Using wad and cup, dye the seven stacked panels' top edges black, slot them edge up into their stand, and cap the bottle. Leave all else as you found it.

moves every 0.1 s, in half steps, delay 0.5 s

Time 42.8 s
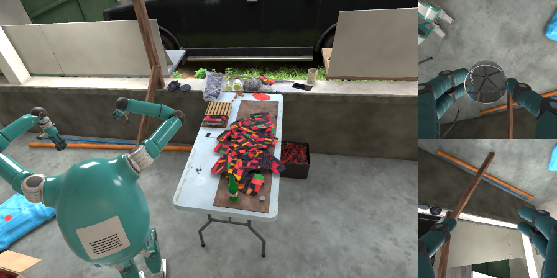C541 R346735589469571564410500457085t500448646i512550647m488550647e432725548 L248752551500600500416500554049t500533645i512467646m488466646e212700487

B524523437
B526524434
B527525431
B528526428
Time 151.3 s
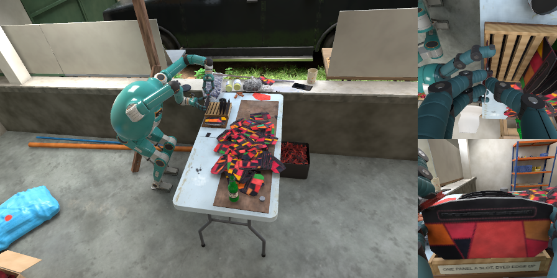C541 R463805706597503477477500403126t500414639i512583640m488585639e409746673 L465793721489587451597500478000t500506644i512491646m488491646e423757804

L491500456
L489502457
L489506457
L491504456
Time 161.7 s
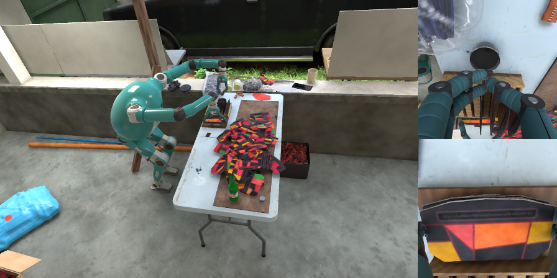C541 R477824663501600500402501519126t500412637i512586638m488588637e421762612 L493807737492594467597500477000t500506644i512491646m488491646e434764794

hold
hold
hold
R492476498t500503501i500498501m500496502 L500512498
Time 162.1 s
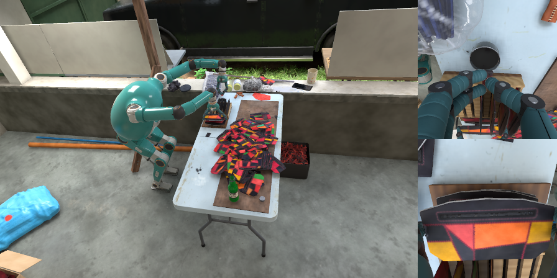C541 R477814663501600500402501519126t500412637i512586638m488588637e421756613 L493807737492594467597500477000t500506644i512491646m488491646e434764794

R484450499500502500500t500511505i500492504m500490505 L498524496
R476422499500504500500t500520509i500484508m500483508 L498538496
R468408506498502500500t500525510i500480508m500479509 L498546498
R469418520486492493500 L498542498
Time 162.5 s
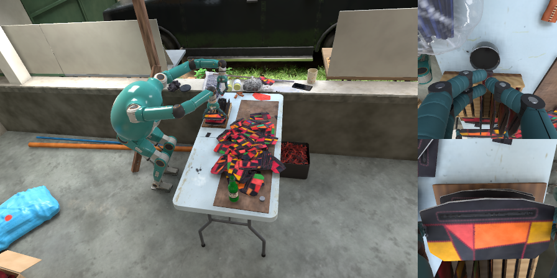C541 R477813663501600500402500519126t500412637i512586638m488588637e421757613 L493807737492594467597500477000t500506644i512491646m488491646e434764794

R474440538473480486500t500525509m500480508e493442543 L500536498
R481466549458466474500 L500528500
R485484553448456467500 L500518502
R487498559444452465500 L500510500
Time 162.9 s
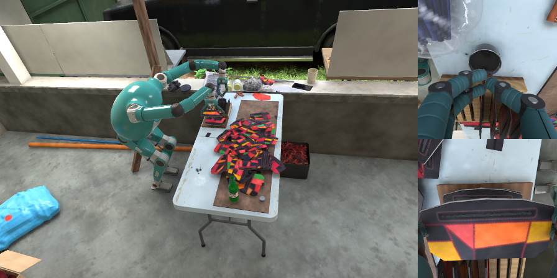C541 R472801663501600500402501521126t500414638i512584640m488586639e419749611 L493814737492594467597500477000t500506644i512491646m488491646e433767794

R490502561444452463500 L500500500
R490504561444450463500 L500482500
R488504561444450463500 L498462500
R487504559444452465500 L486448503496500500500
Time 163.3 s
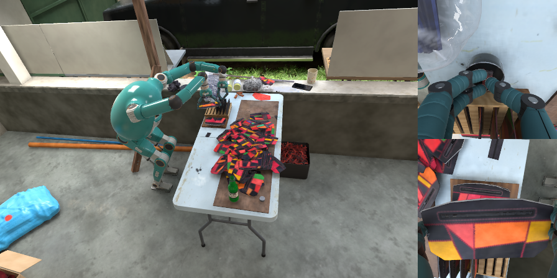C541 R468789671517596478402518499126t500415639i512584640m488585639e418738623 L493821737492594467597500477000t500506644i512491646m488491646e433769795

R489504559444452465500e475488584 L474440506494500500500
R491506557444452463500e471492582 L459434510490500503500
R491508555444450463500 L445428513488500503500e458460539
R491512549444450465500 L439426516488500503500
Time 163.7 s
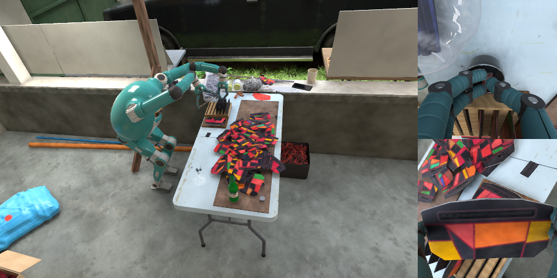C541 R466789684554570454418532453126t500415639i512584640m488585639e416734642 L493819737492594467597500477000t500506644i512491646m488491646e433767795

R492522541448454467500 L439426512486500505500
R496546528469472480500 L440434496486502505500
R497564518 L443444477488502503500
R499560510 L457470452492500502500
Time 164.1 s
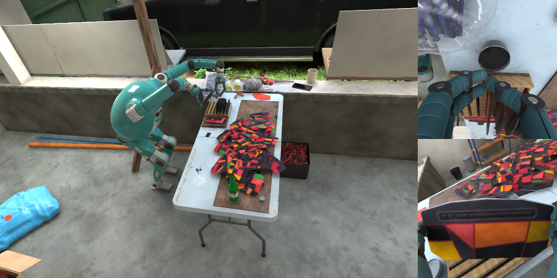C541 R465789697585530457450521416126t500415639i512584640m488585639e411733660 L486805738492592462597500478000t500506644i512491646m488491646e427761802

R500546502500500500500 L472494436
R500526500 L484504441
L491504456
L495504478
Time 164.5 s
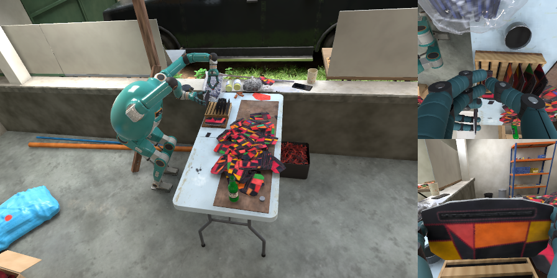C541 R464795706597502477477499403126t500415639i512584640m488585639e408740671 L472790739490588453597499477000t500506644i512491646m488491646e417754808

R500500500 L500502494
hold
L500500500
L500504500
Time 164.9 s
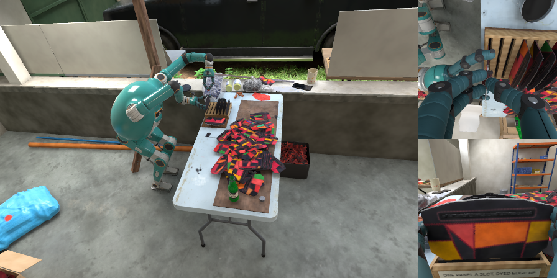C541 R464804706597502477477499403126t500415639i512584640m488585639e409745673 L466788727489587451597500477000t500506644i512491646m488491646e421755806

R498504500 L500524502
R496510500 L500542504
R498512500 L500534502
R500508500 L500516500
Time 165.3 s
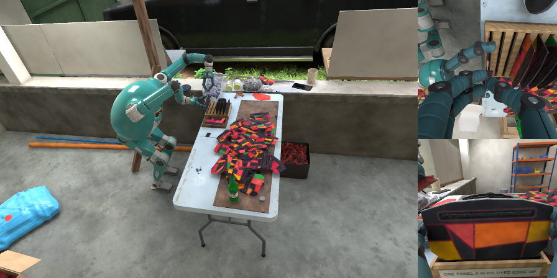C541 R464804707597502477477499403126t500415639i512584640m488585639e409745673 L466788725489587451597500477000t500506644i512491646m488491646e421755805

L500506500
L500502498
L497498486
L494494470
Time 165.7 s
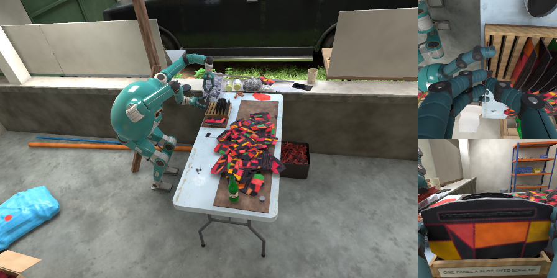C541 R464805707597502477477499403126t500415639i512584640m488585639e409746673 L466794725489587451597500477000t500506644i512491646m488491646e421757806

Rt500524509i500480508m500479508 L491492456
L489490453
L489492455e523500479
L491496456e521496479
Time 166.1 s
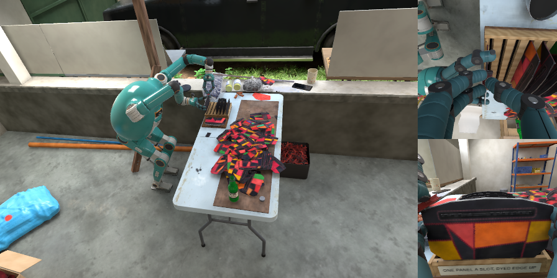C541 R464805706597502477477500403126t500415639i512584640m488585639e409746673 L466795725489587451597500478000t500506644i512491646m488491646e420757806

L491498456e523500477
L489500457e523510479
L489502457e523510477
L489506457e523506475
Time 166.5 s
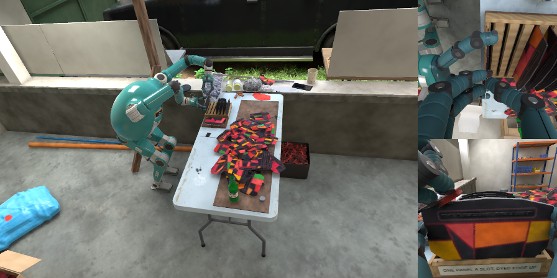C541 R464805706597502477477500403126t500415639i512584640m488585639e409746673 L464792716489587451597500477000t500506644i512491646m488491646e426758802

L489506455
L491504456
L491506456
L492510458
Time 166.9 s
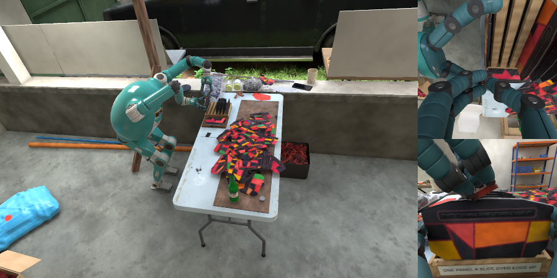C541 R464805706597502477477500403126t500415639i512584640m488585639e409746673 L462791707489587451597500478000t500506644i512491646m488491646e431759797

L492514458
L492512462
L495508478
hold
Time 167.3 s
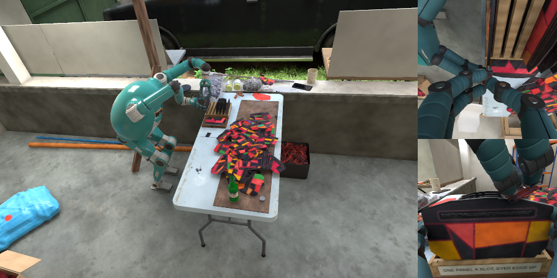C541 R464805706597502477477500403126t500415639i512584640m488585639e409746673 L459792697489587452597500477000t500506644i512491646m488491646e436760791

L500502500
hold
L502500502
L505488512
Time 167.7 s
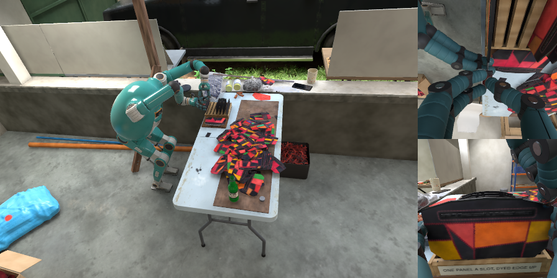C541 R464805706597502477477500403126t500415639i512584640m488585639e409746673 L457794689489587452597500477000t500506644i512491646m488491646e439761786

L508474528
L511476545
L511488553
L508502536
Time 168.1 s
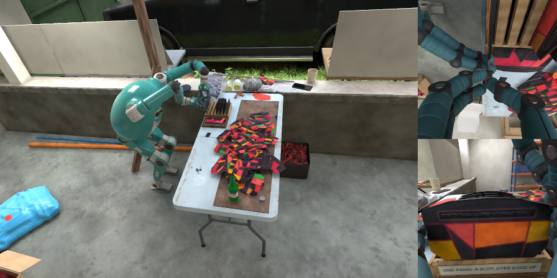C541 R464805706597502477477500403126t500415639i512584640m488585639e409746673 L457794689489587451597500477000t500506644i512491646m488491646e439762786

L503510512
L502514500
Rt500523509 L502510496
L495510478
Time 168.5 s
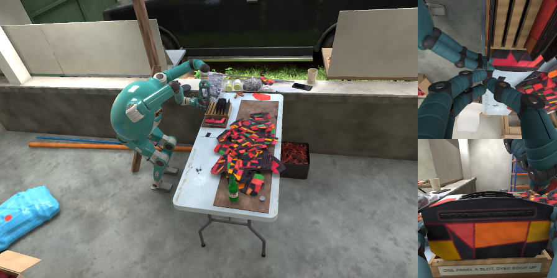C541 R464805706597502477477500403126t500415639i512584640m488585639e409746673 L458791694489587451597500477000t500506644i512491646m488491646e437760789

L489514457
L489516449
L491516454e520506471
L494510472e511502483
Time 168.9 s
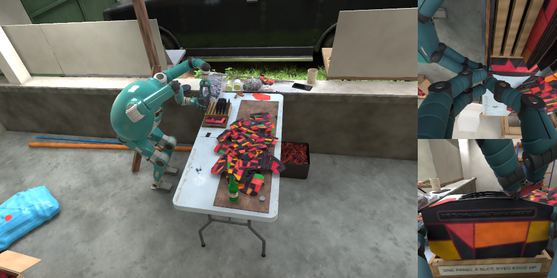C541 R464805706597502477477500403126t500415639i512584640m488585639e409746673 L460792699489587451597500477000t500506644i512491646m488491646e434760792

L497506490e504500494
hold
hold
L500484502
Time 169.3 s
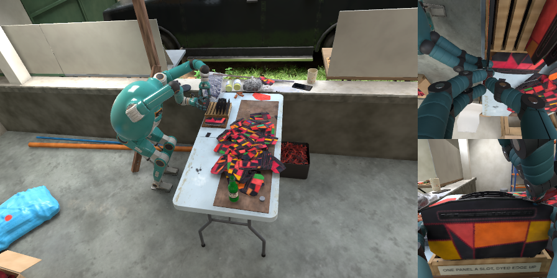C541 R464805706597502477477500403126t500414638i512583640m488585639e409746673 L458793692489587451597500477000t500506644i512491646m488491646e438761788

L500464506
R500492502 L505440510
R504484500 L509426517
R530478494502500502500 L528436538502500500500
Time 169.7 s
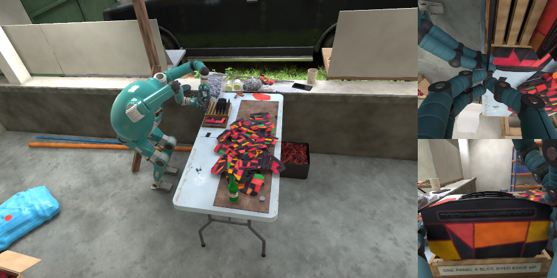C541 R464805706597502477477500403126t500414638i512583640m488585639e409746673 L457794688489587451597500477000t500506644i512491646m488491646e439761785

R557480487506500502500 L550454559506500500500
R571490484508500502500 L562474572508500500500
R567504484510500501500 L569488578510500497500
R541520490 L571492582510500497500
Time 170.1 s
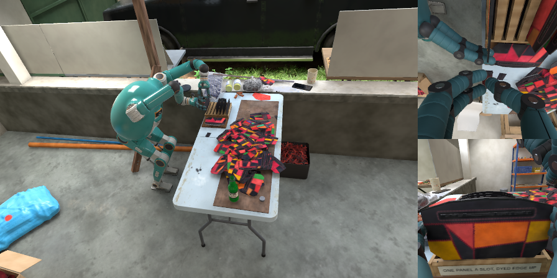C541 R464804707597502477477499403126t500414638i512583640m488585639e409745673 L458785690489587451597500477000t500506644i512491646m488491646e439757785

R514532497 L571494580510500497500
R500536502 L569500580510500497500
R498532500 L565510578510500497500
R498520498498498500500 L552530563508500498500
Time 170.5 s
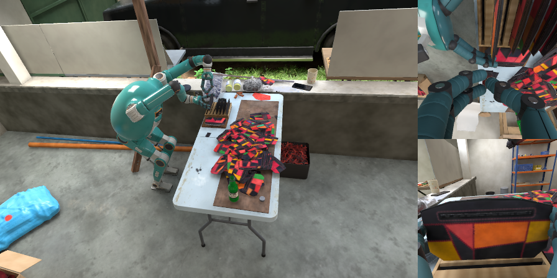C541 R476801704597504477477504403126t500414638i512583640m488584639e412744667 L469776703489589455597500477000t500506644i512491646m488491646e437754787

R498510496496498502500 L535546548506500498500
R500512498492500502500i500482507 L520558535e493514516
R500514502490502503500t500518508i500487506m500485507 L512562525504500498500e487512521
R500512504492500502500t500506503i500496502m500495502 L507566522e489518521
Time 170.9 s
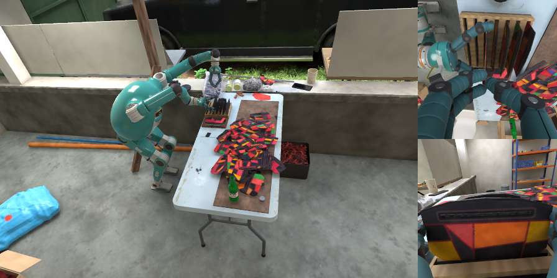C541 R479808703597505477477505403126t500414638i512583640m488584639e413750668 L485775721491592461597500477000t500506644i512491646m488491646e437753786

R500504504t500499500i500501500m500501500 L503566520502498500500
R500500502500500500500t500498498i500502498m500502498 L503566518502498500500
Rt500497498i500503498m500503498 L505564518502500500500
Rt500497497i500504497m500504497 L505552516502500498500
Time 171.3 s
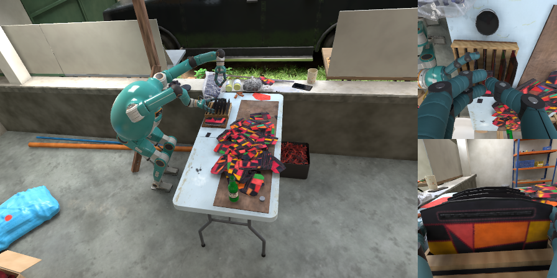C541 R479811702597505477477501403126t500414638i512583640m488585639e413752668 L492786731491593464597500477000t500506644i512491646m488491646e436756789

R498498500t500493495i500508495m500508496 L503538512502500498500
R492488502m500506497 L500518506
R484476501t500498499i500503498m500502499
R474458496506506504500i500501499 L500500500
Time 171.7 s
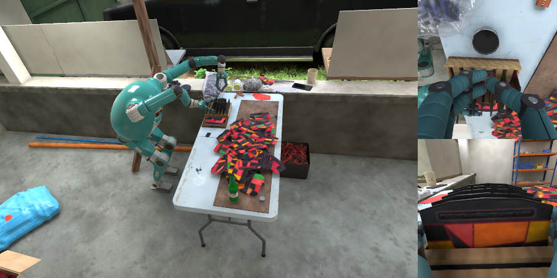C541 R479812703597505477477499403126t500411636i512585639m488587638e413752669 L493801735492594466597500478000t500506644i512491646m488491646e434761793

R467446486515514509500
R470434466529528518500
R473430444546542529500e508432429
R480436433554548535500
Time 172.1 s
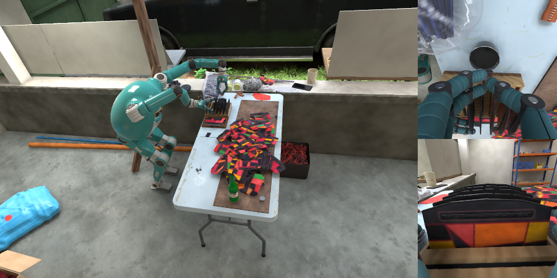C541 R478811703597505477477499403126t500405632i512592635m488594634e413752669 L493807737493594467597500477000t500506644i512491646m488491646e433763794

R488450431554550535500
R498474436554550535500
R507494446554550535500
R513510449554550535500
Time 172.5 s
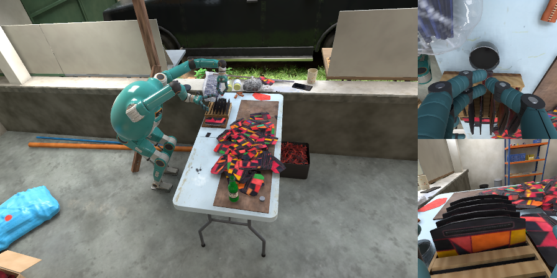C541 R471798698592520465462512408126t500406633i512593634m488593635e413737659 L493807738493594467597500477000t500506644i512491646m488491646e433763794

R519520449554548535500
R523528449552548535500
R525530448552548533500
R525532448554548533500e508540433
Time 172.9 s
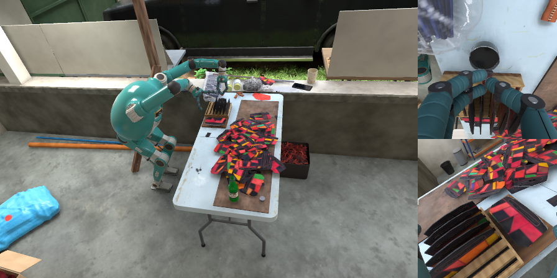C541 R468791683565559453428531438126t500406633i512593634m488593635e416733640 L493807737493594467597500477000t500506644i512491646m488491646e433763794

R523532449552546533500
R517526457544538527500
R512520469531526518500
R507510484515514509500
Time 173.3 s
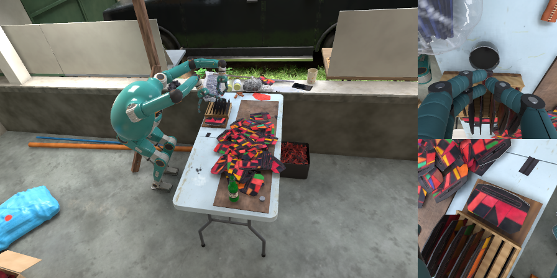C541 R471795673534587463407527477126t500406633i512593634m488593635e419739628 L493807737493594467597500477000t500506644i512491646m488491646e433763794

R502504496504504504500
hold
hold
R502518502
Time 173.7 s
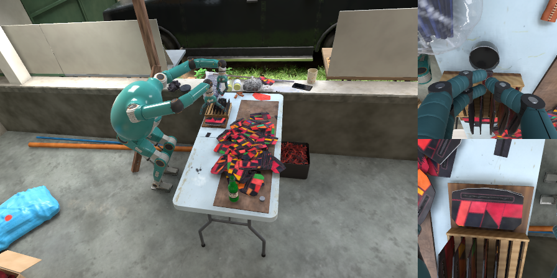C541 R475803662502600496402503519126t500406633i512593634m488593635e420750613 L493807737493594467597500477000t500506644i512491646m488491646e433763794

R502538502
R502558504500502498500
R502570506
R502570506e504532502
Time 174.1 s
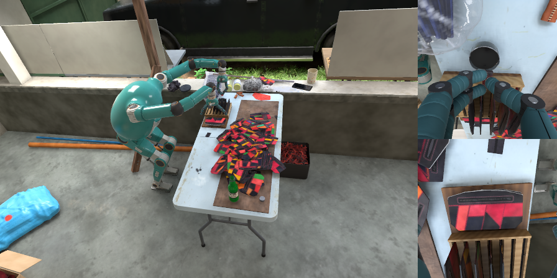C541 R475804661499600500403499523126t500406633i512593634m488593635e420751612 L493807737493594467597500477000t500506644i512491646m488491646e433763794

R502560504e502524502
R502540502
R500522500
hold
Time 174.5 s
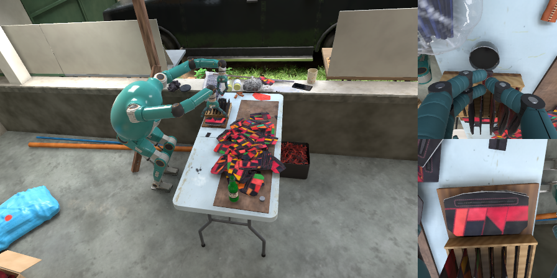C541 R476813662500600500403500523126t500406633i512593634m488593635e421757612 L493807737493594467597500477000t500506644i512491646m488491646e433763794

R500502500
hold
Rt500510507i500491507m500493505
Rt500513509i500487509m500489507
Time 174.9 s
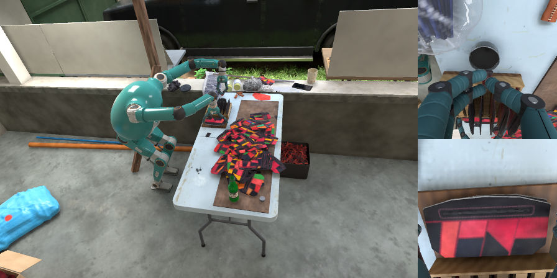C541 R476824663500600500403500523126t500406633i512593634m488593635e421761613 L493807737493594467597500477000t500506644i512491646m488491646e433763794

Rt500513509i500487509m500489507
Rt500501500i500499500m500498501
hold
hold
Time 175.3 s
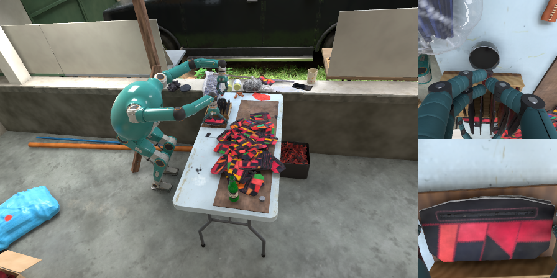C541 R477825663500600500403500523126t500406633i512593634m488593635e421761612 L493807737493594467597500477000t500506644i512491646m488491646e433763794

Rt500502501i500498500m500498501
Rt500503502i500498501
hold
hold
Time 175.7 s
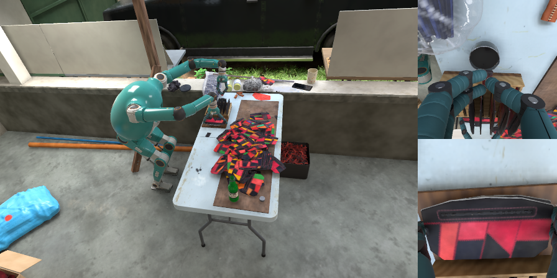C541 R477825663501600500403501523126t500412638i512587639m488587638e421761612 L493807737493594467597500477000t500506644i512491646m488491646e433763794

R500500500
R500496500
R500486500
R500474500
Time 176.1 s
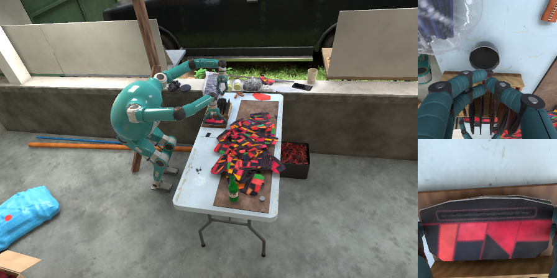C541 R476825663500600500403500523126t500412637i512587638m488588638e421761612 L493807737493594467597500477000t500506644i512491646m488491646e433763794

R500460500
R500450498
R502456498
R500480500
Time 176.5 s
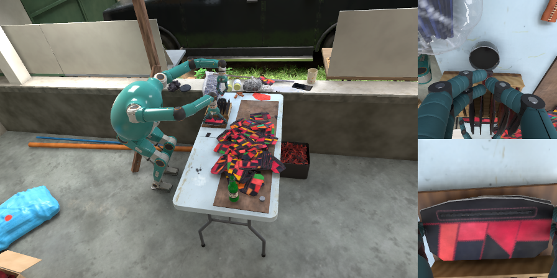C541 R476824663500600500403500523126t500412637i512586639m488588638e421761612 L493807737493594467597500477000t500506644i512491646m488491646e433763794

hold
hold
R500500500
hold
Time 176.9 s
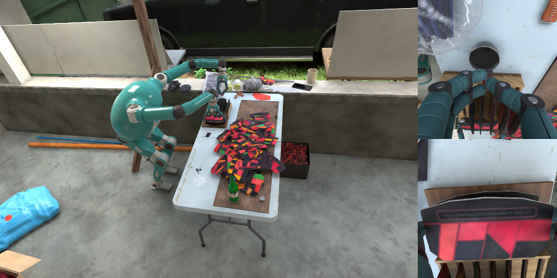C541 R476815663501600500403501523126t500413638i512586639m488588638e421756612 L493807737493594467597500477000t500506644i512491646m488491646e433763794

R496488500t500507504i500495503m500493504 L500506498
R490466501t500517508i500488506m500486507 L498518498
R480438499t500526510i500480508m500478509e491462490 L496532498
R472412502t500527510i500480508m500478509e487446491 L496542498
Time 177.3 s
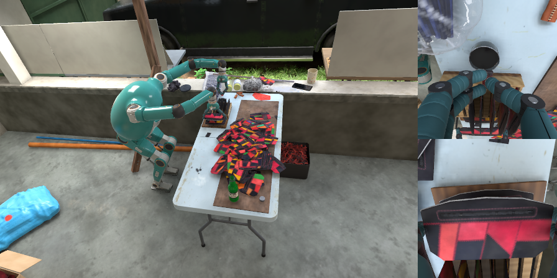C541 R476814663500600500403500523126t500413638i512586639m488588638e421756613 L493807737493594467597500477000t500506644i512491646m488491646e433763794

R469406512492494496500t500527510m500478509e488442507 L498544498
R472426528481482491500e492448529 L500540500
R477448543467470480500 L500530500
R483476551452460471500 L500524500
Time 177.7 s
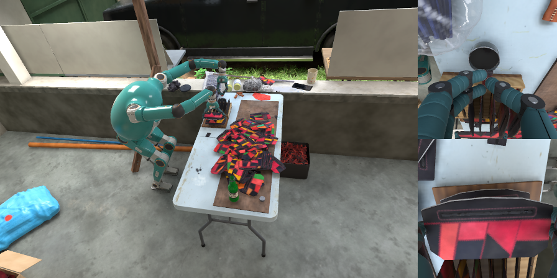C541 R475811663500600500403500523126t500414639i512585640m488586639e420754612 L493809737492594467597500477000t500506644i512491646m488491646e433764794

R487492557444454465500 L500514500
R487500559444452463500
R488502561444452463500 L500490500
R488504561442450463500e484478593 L500472500
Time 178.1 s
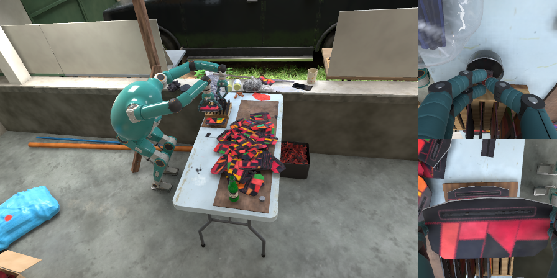C541 R469791667507599491401508514126t500415639i512584640m488586639e418740617 L493819737492594467597500477000t500506644i512491646m488491646e433767795

R490506561442450463500e480484593 L494454502498500500500
R489506559444452463500e475488588 L480446505496500502500
R489506559444452465500e475498584 L466438508492500502500
R489506557444450465500e473502578 L451430511490500503500
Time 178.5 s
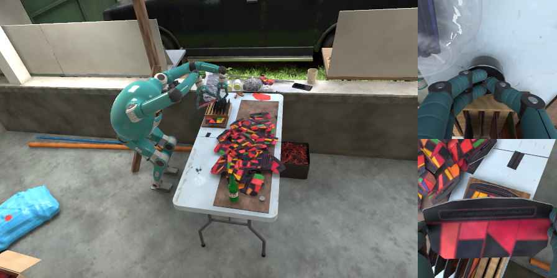C541 R467789679540583460409530472126t500415639i512584640m488586639e417734635 L493821737492594467597500477000t500506644i512491646m488491646e433768795

R489510553444450463500 L441426514488500503500
R491516545444452463500 L439424514486500503500
R494532534456464473500 L440428506486500505500
R497558524479482487500 L441438487486502505500
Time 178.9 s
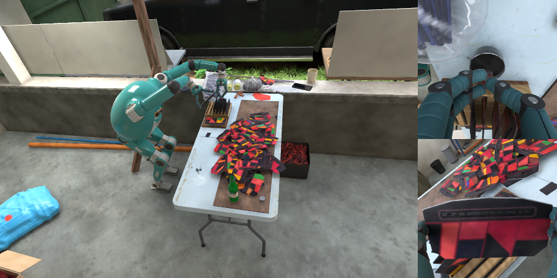C541 R466789690571551451432530433126t500415639i512584640m488586639e413731651 L491813737492593465597500478000t500506644i512491646m488491646e432765796

R499566514t500526509m500477509 L450458463490502503500
R498554506 L466484442
R500534500 L480500435
R500516498500498500500 L487506447
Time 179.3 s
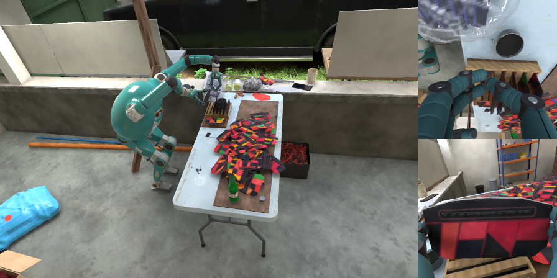C541 R464791704596505473472503404126t500415639i512584640m488586639e406734670 L477795740491589456598499478000t500506644i512491646m488491646e420756807

L492504468e512502491
L497502488e504494496
hold
hold
